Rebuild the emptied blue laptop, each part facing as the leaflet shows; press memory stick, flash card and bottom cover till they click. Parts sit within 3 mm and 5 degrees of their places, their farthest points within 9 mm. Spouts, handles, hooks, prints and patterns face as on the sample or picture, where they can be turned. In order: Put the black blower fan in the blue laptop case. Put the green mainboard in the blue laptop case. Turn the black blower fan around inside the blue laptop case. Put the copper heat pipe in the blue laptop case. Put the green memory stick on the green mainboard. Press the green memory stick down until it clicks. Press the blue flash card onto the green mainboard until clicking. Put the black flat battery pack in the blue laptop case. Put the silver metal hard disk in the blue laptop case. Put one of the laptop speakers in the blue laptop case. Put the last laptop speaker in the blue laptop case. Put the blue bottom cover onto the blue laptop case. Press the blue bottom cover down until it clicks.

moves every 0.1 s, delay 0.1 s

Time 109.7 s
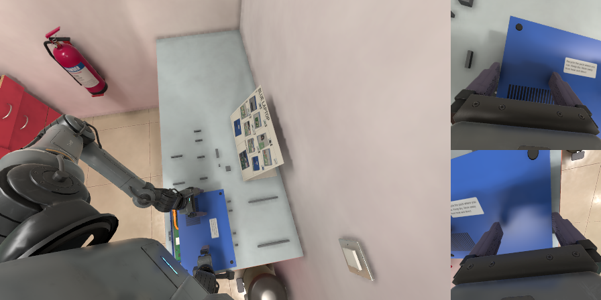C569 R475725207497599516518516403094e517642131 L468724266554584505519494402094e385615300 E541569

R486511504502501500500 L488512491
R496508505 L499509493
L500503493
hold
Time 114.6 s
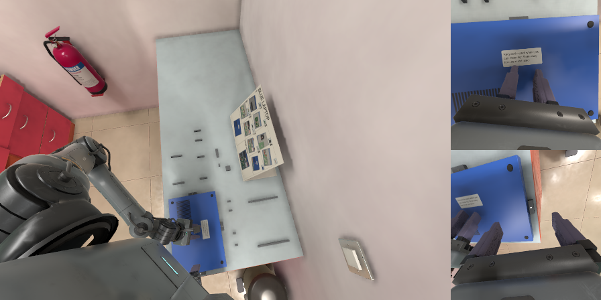C569 R473712192497598517518518403094e521636121 L467726235542590497492500400030e393629291 E541569

L491467500500500500540
L491469501500500500540
L491471501500500500532e490487506
L493478501
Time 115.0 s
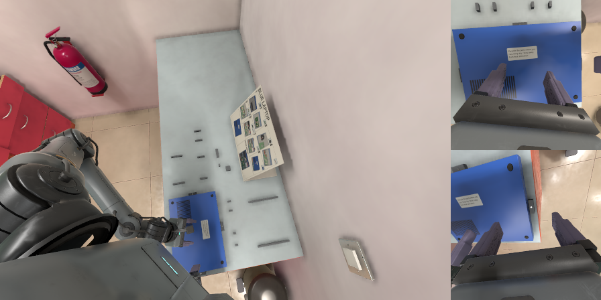C569 R473712192497598517518518403094e521636121 L462710235542591497492500400086e386621294 E541569

L497486501
L498494500
hold
hold
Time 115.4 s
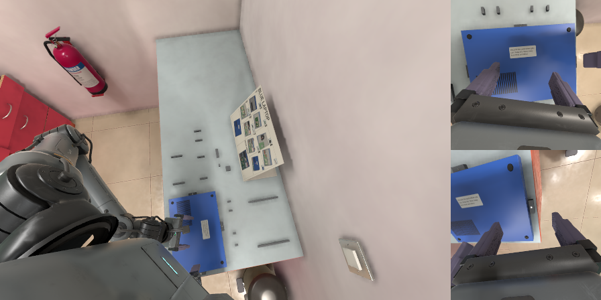C569 R473712192497598517518518403094e521636121 L461707236542591497492500400094e384620295 E541569

hold
hold
hold
hold
